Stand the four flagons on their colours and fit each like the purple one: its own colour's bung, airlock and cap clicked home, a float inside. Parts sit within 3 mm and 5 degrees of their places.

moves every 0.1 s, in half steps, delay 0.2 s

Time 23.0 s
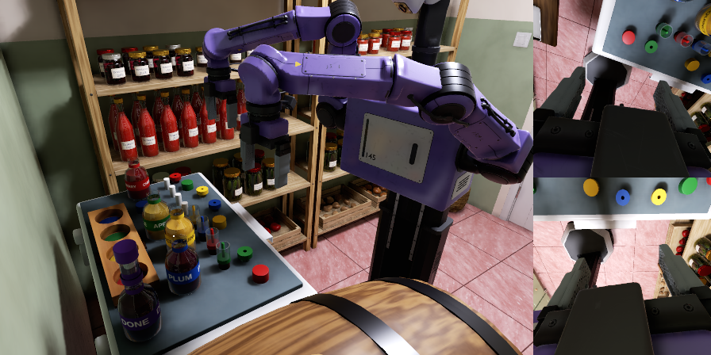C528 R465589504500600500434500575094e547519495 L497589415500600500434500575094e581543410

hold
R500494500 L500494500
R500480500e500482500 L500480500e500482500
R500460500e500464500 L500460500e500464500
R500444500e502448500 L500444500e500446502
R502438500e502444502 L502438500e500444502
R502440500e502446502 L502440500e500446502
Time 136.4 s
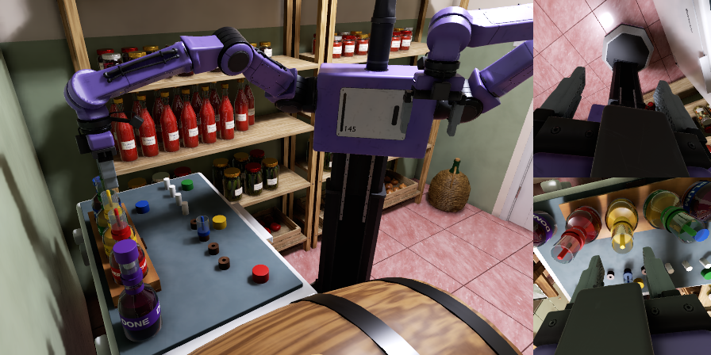C528 R409602438500600500447500585054e482528475 L592574443500600500402500518094e674518463

R599580551e570464495
R595586550500494498500
R595586550
R595586550502496498500
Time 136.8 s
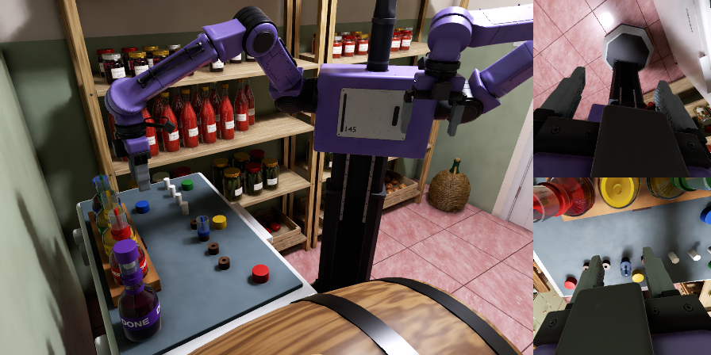C528 R423612445499600499445500584054e495520475 L592574443500600500402500518094e674518463

R597586549502496498500
R595586548502494500500
R590584545e519498497
R571578538500496500500e503504494
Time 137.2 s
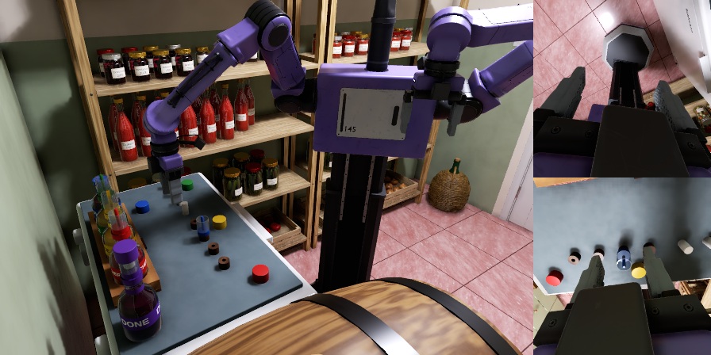C528 R439627454500600500443500582054e501518474 L592574443500600500402500518094e674518463

R548566526e491510490
R524544514e487510494
Re492506497
R504506501
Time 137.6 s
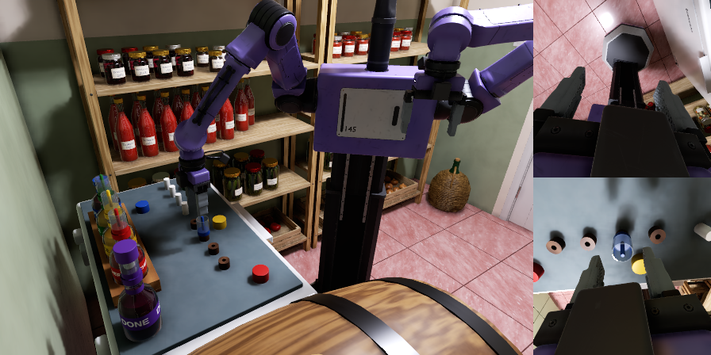C528 R451640460500600500441500581054e501519473 L592574443500600500402500518094e674518463

hold
hold
hold
hold
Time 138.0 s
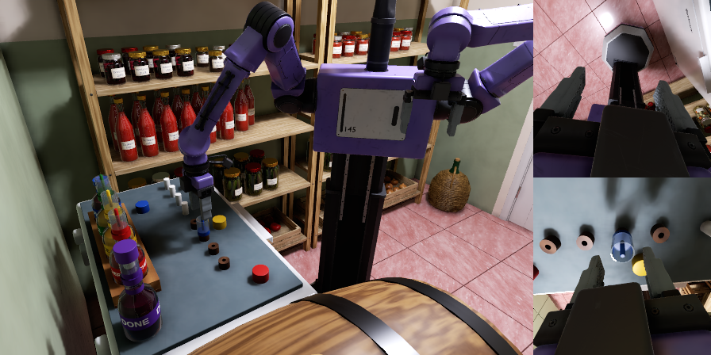C528 R452641460500600500441500581054e501519473 L592574443500600500402500518094e674518463

hold
hold
R500498500
hold
hold
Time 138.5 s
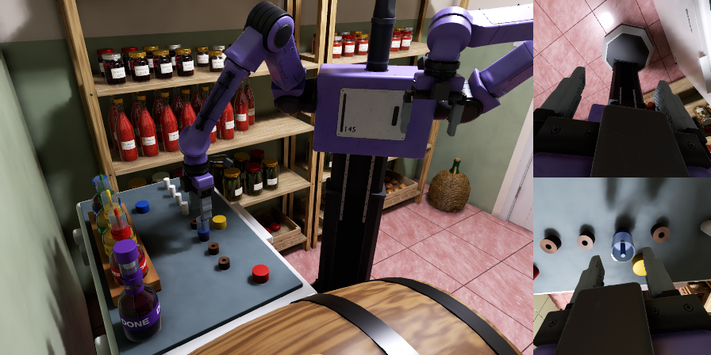C528 R452641460500600500441500581054e501519473 L592574443500600500402500518094e674518463

R500516502
R500534502
R500558502
R498568500
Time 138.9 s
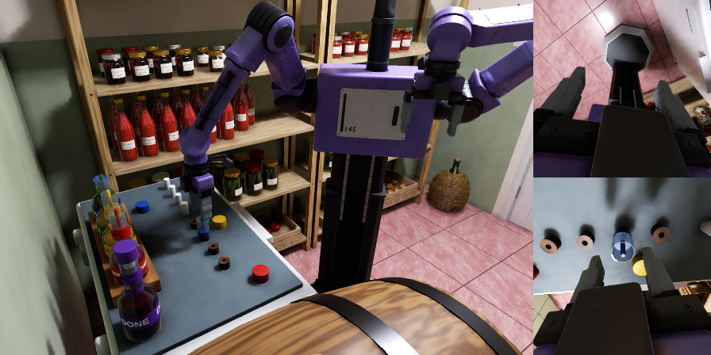C528 R452644460500600500441500581054e499520473 L592574443500600500402500518094e674518463

R500568500
R500558500500500500490
R502538500
R502522500
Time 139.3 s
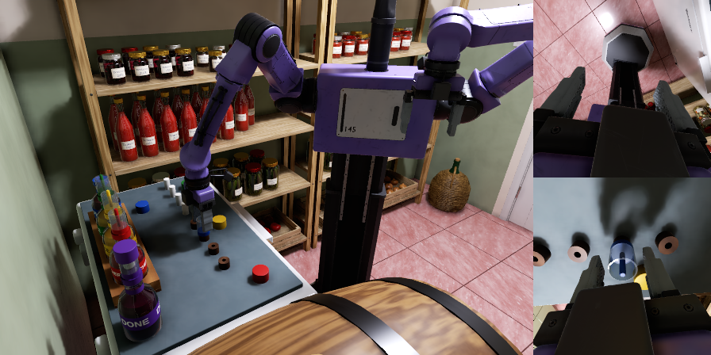C528 R452655460500600500441500581044e492526470 L592574443500600500402500518094e674518463

hold
R500502500
hold
R498500500498500500476
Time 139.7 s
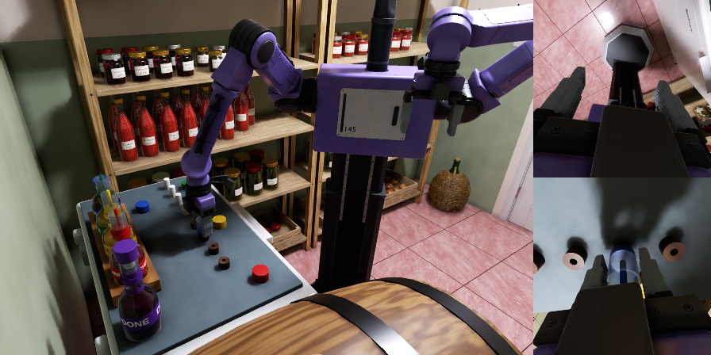C528 R452657460500600500441500581044e490528469 L592574443500600500402500518094e674518463

R500500500
hold
hold
R500496500
R500478500
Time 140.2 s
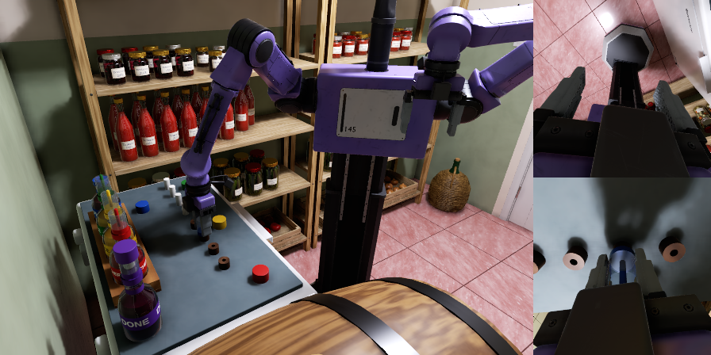C528 R452657460500600499441500581035e490528470 L592574443500600500402500518094e674518463

R498454502
R489422504e549460512
R472402508e552456519
R443402513502502500500e529466521
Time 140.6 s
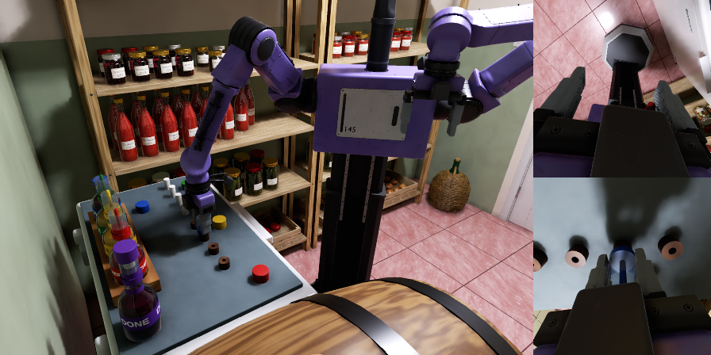C528 R451653460500600499441501581035e493524472 L592574443500600500402500518094e674518463

R414416518502504500500e494482521
R391432522e466496519
R380442525500504500500e454506519
R380446527500504500500e448510520
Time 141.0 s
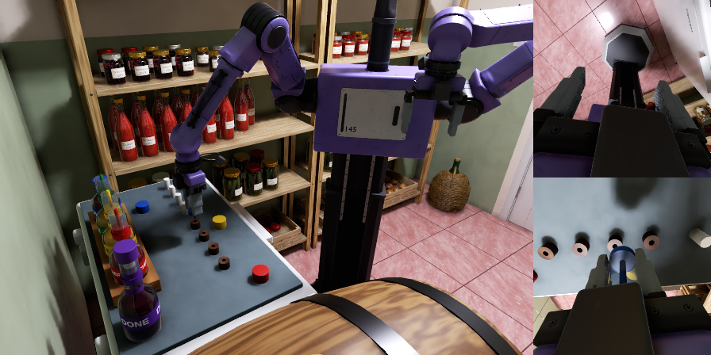C528 R442637462500600500442500582035e495520475 L593574443500600500402500518094e674518463

R384444527e444514521
R384442525500504500500e441516523
R384442525500504502500
R382444525500504502500
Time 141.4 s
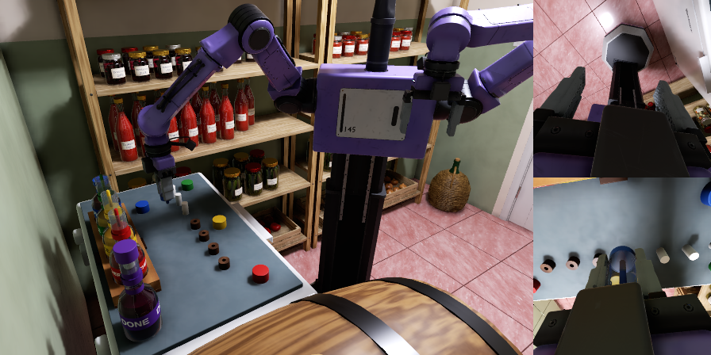C528 R422628467501600500444501583035e486522479 L592574443500600500402500518094e674518463

R382446527500504502500
R382446527500504500500
R382448527500504500500
R380456527500504502500
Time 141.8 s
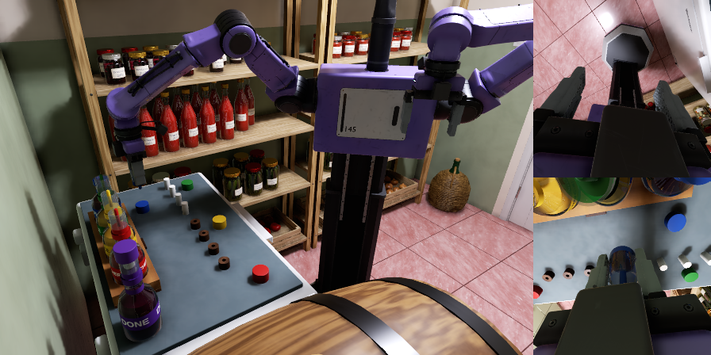C528 R400617472501600500446501584035e474526484 L592574443500600500402500518094e674518463

R382470525500504502500
R406498519
R435522513500502502500
R467526505
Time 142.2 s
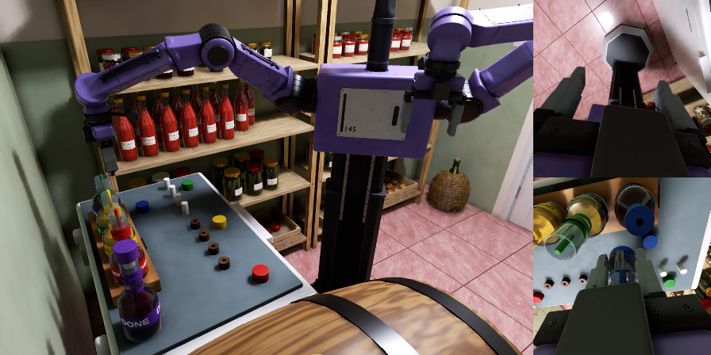C528 R380611476501600500448501585035e460538492 L592574443500600500402500518094e674518463

hold
R498502498
hold
hold
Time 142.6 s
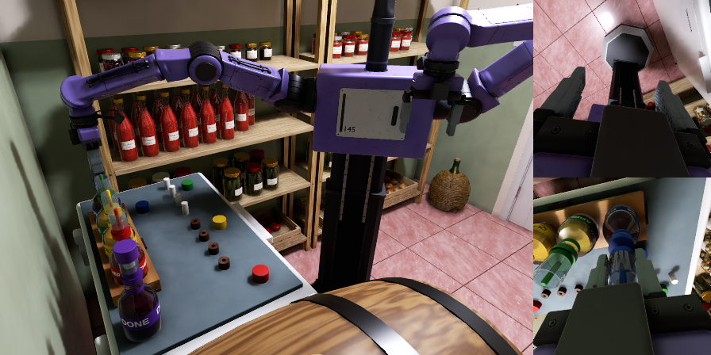C528 R376615477500600500448500586035e457543493 L592574443500600500402500518094e674518463

R500510500
R500518498
R500530498
R500534498
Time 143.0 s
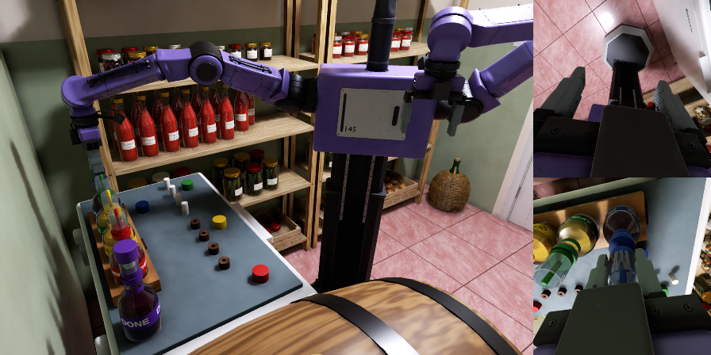C528 R376616477500600500448500586035e457544493 L592574443500600500402500518094e674518463

R500534500
R500534500
R500530500e500516490
R500534500e498518489
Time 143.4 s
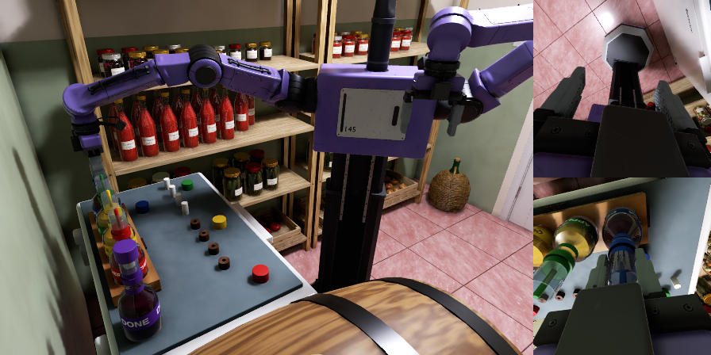C528 R376620477500600500448500586035e456546493 L592574443500600500402500518094e674518463

R500536500e499512492
R498538500
hold
hold
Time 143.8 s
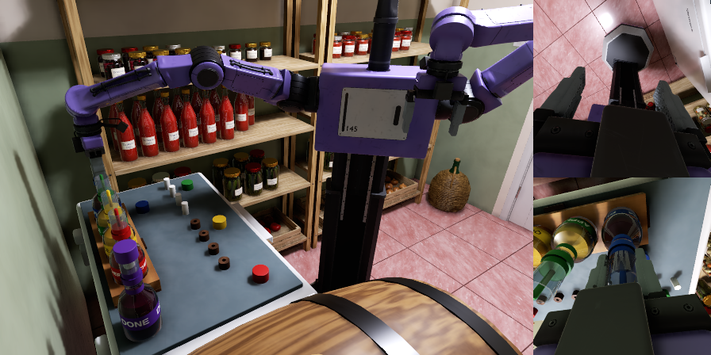C528 R377620477499600500448499585035e456547492 L594574444499600500402499518094e674518463

hold
R498516500
R498500500
R496496499
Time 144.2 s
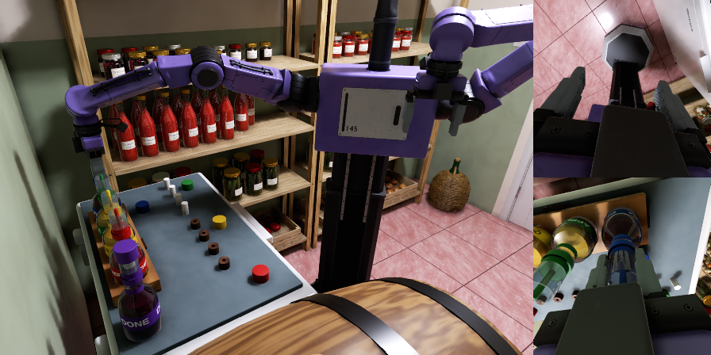C528 R377620477499600500448499585035e456547492 L593575444499600500402500518094e674518463

R498494500
hold
hold
hold
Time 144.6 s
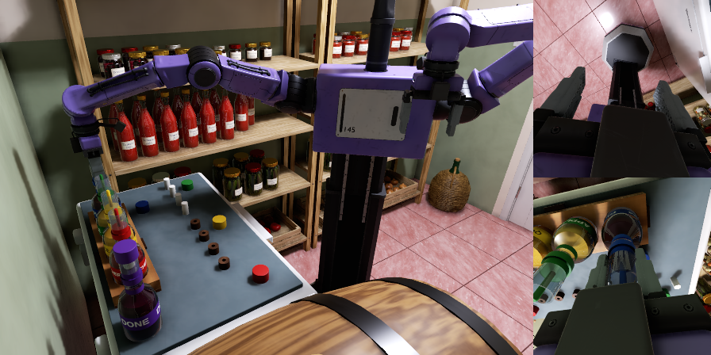C528 R376620477500600500448500586035e456546492 L592574443500600500402500518094e674518463

hold
R500494500500500500519
hold
hold
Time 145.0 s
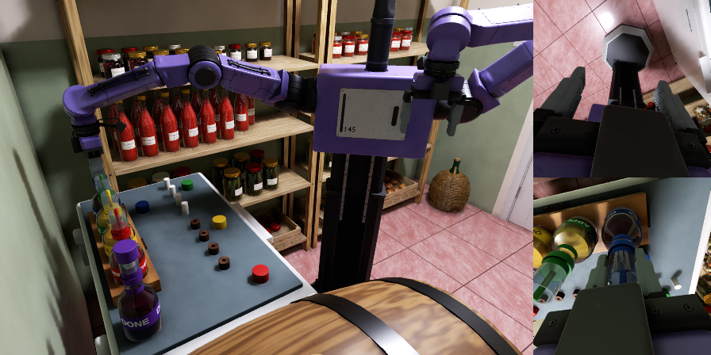C528 R376620477500600500448500586044e456546492 L592574443500600500402500518094e674518463

R502500500
hold
R500484500
R500460500
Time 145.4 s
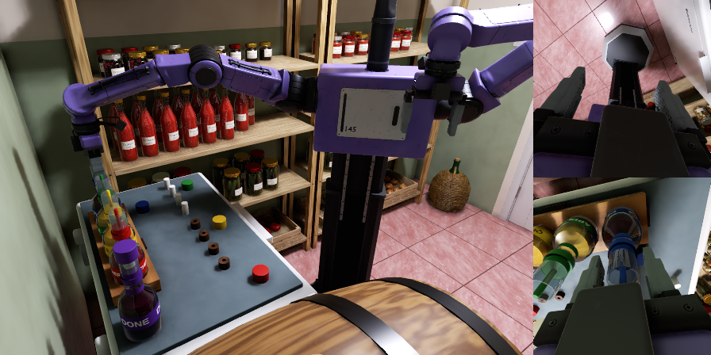C528 R376620477500600500448500586054e456546492 L592574443500600500402500518094e674518463

R502420500
R504390503500500500495
R514392525500504500500
R529420560500508500492
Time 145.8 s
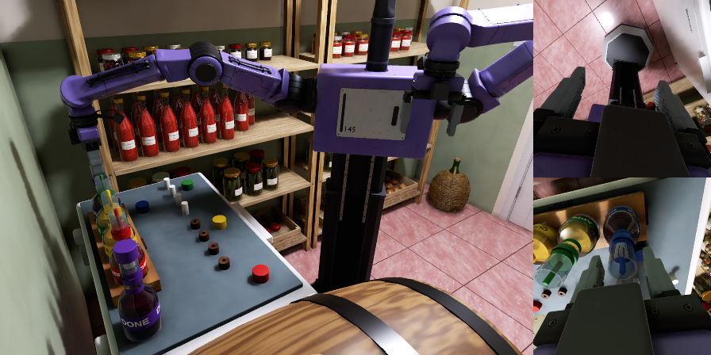C528 R376609477500600500448500586054e457542494 L592574443500600500402500518094e674518463

R544474588500512500500e545422511
R550524604500512500500
R552562604502512498500
R550584602502512498497
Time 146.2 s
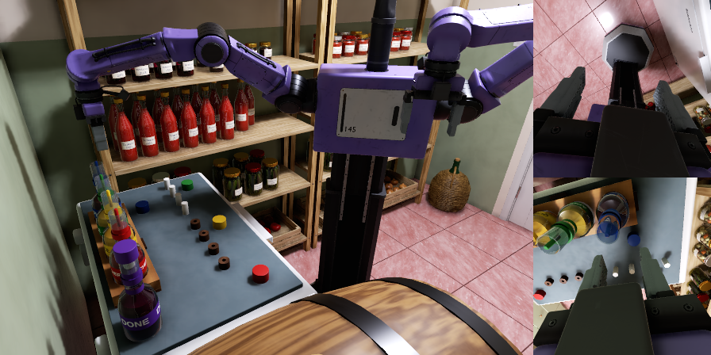C528 R382601488500600499453501588046e464529496 L592574443500600500402500518094e674518463

R547592597502512498500
R547596595502512500500
R547594595500512500500
R549594595500512500497
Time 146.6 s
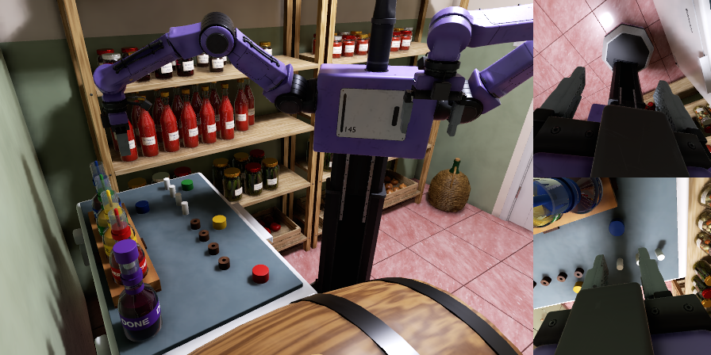C528 R390616505500600500459500591043e466526498 L592574443500600500402500518094e674518463

R549594595500512500500e478514523
R547596595502512500500
R545596593502512500500
R545596593502512500500
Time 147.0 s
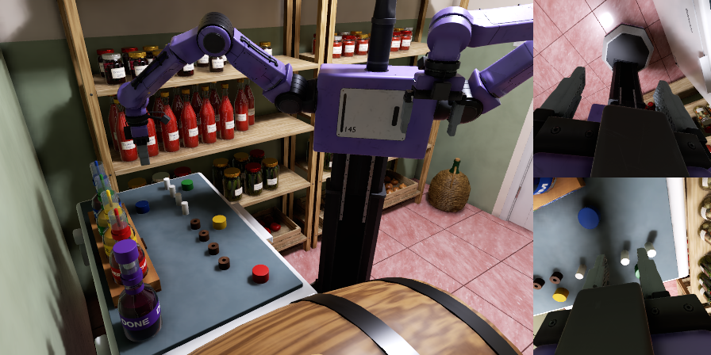C528 R398632521500600500466500594040e463527502 L592574443500600500402500518094e674518463

R538588577500510500500
R529578558500508500500
R515554531
hold
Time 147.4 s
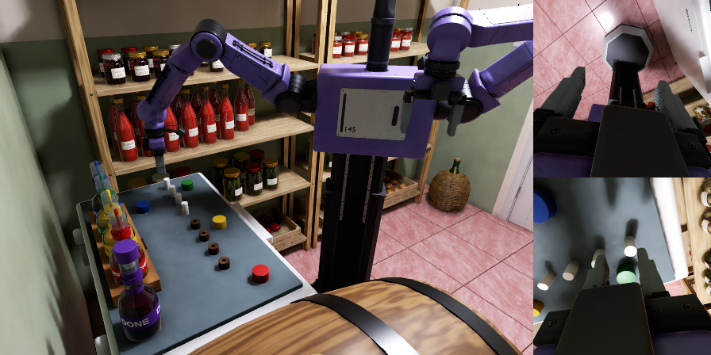C528 R405647535500600500472500596040e458532509 L592574443500600500402500518094e674518463

R502508502
hold
hold
hold
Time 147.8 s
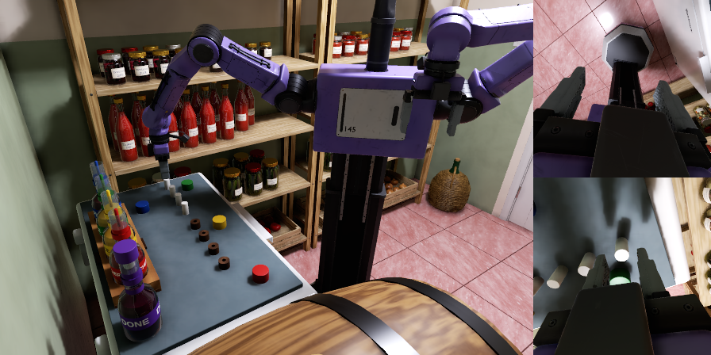C528 R406651536500600500472500596040e456534511 L592574443500600500402500518094e674518463

hold
R500510500
R500520498
R500530498
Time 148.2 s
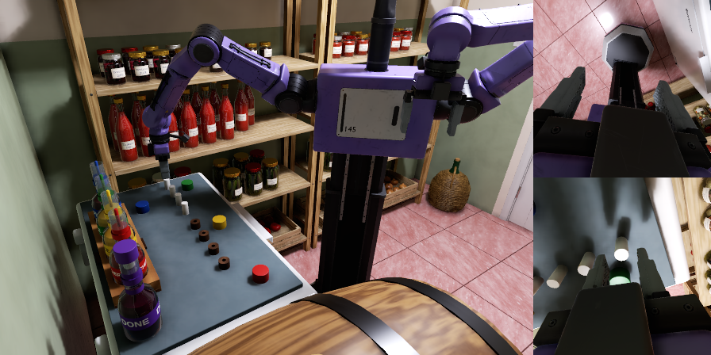C528 R406651536500600500472500596040e456534511 L592574443500600500402500518094e674518463

R500530500500500500489
R500524500
R500516500
hold
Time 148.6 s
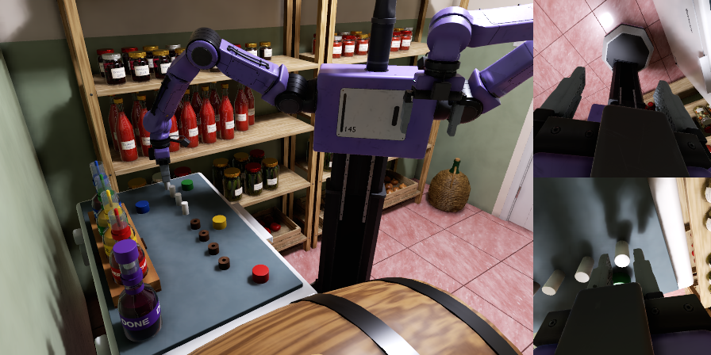C528 R406656536500600500472500596029e454537512 L592574443500600500402500518094e674518463

hold
hold
R500500500500500500488
hold
hold
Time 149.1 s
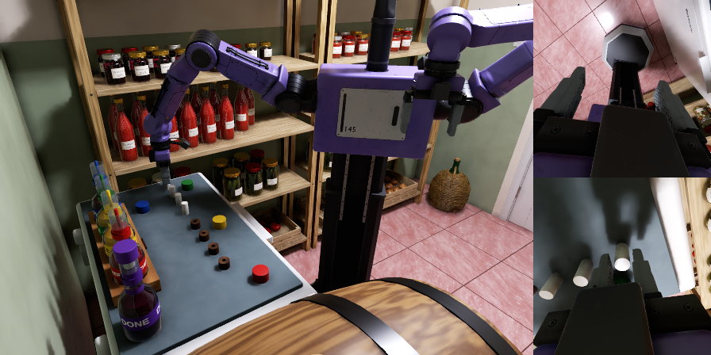C528 R406657536500600500472500596020e454538512 L592574443500600500402500518094e674518463

hold
R500496500500500500496
R498474498
R497448493
R488416474500496500500
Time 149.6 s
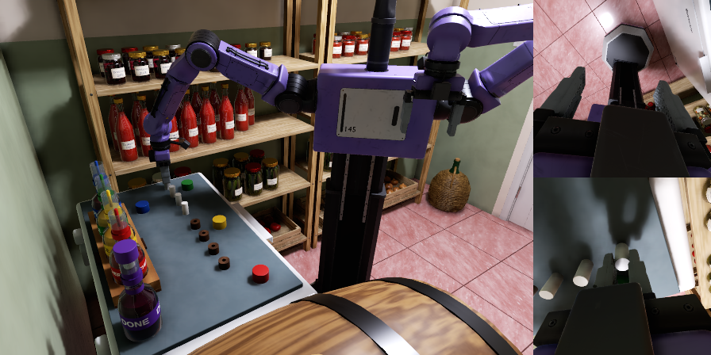C528 R405656536500600500472500596020e454537512 L592574443500600500402500518094e674518463

R478398452500494500500
R465392427500490500500
R458396414500490500500
R453400405500488500500
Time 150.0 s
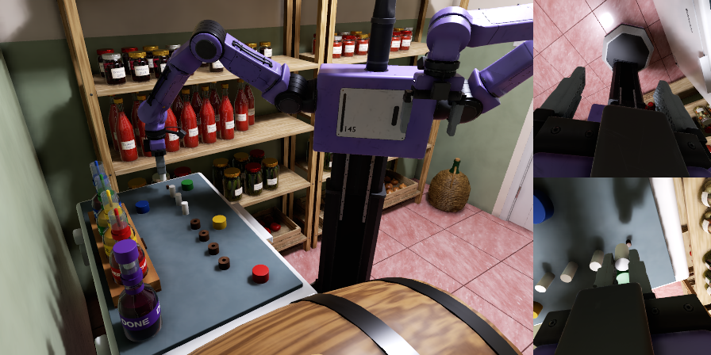C528 R402641530500600500470500595020e460530507 L592574443500600500402500518094e674518463

R453402405500488500500e527484460
R453404403500488500500
R453404403500488500500
R453402403498488500500
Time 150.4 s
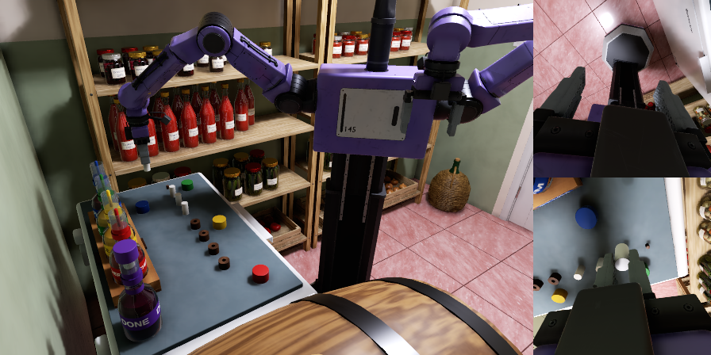C528 R393622512500600501462499593020e465526500 L592574443500600500402500518094e674518463

R453402405498488500500
R453404405498488500500
R452408401500488500500
R448416396500486500500
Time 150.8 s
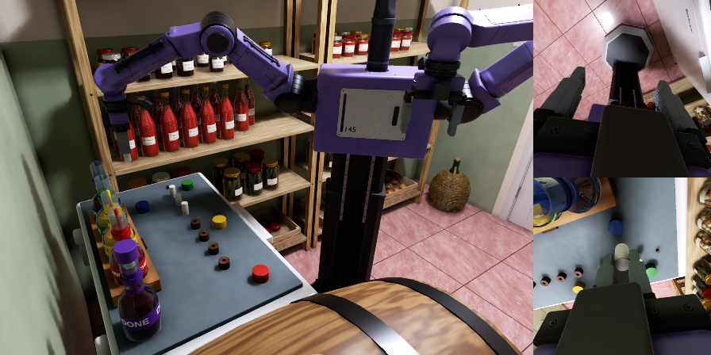C528 R386607498500600500457500590020e466526497 L592574443500600500402500518094e674518463

R449432394500486500500
R457472416
R471510442498492500500
R484526473
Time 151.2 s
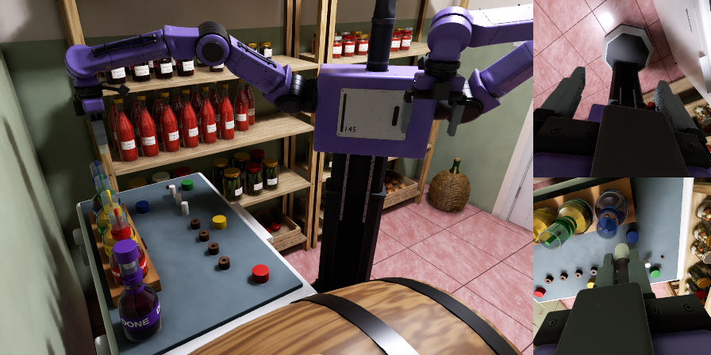C528 R378595480500600501450500587020e460535496 L592574443500600500402500518094e674518463

R494518489
hold
hold
hold
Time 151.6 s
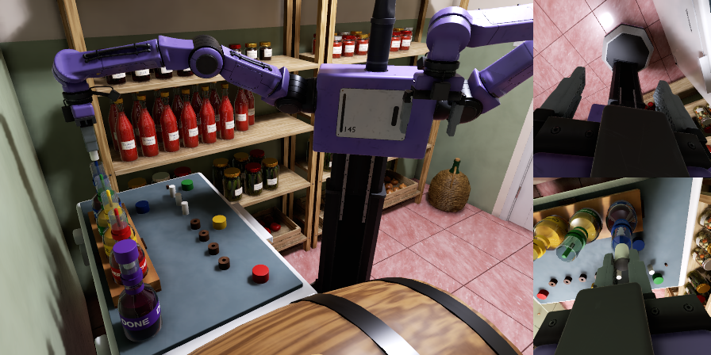C528 R376599477501600500448500586020e458539496 L592574443500600500402500518094e674518463

R500516500
R498534500
R498552500
R498558500
